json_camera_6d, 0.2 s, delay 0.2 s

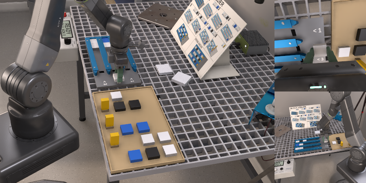R -76 -64 1432, -6 78 63, 25 62 -74, 39. Camera 1771, 6 -77 -63
{"arm": {"position": [-0.076, -0.064, 1.432], "rotation": [0.967, -0.111, 0.228, 0.247, 0.622, -0.743], "gripper": 0.039}}

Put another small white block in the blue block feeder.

{"arm": {"position": [-0.084, -0.081, 1.465], "rotation": [0.967, -0.112, 0.229, 0.247, 0.628, -0.738], "gripper": 0.000}}
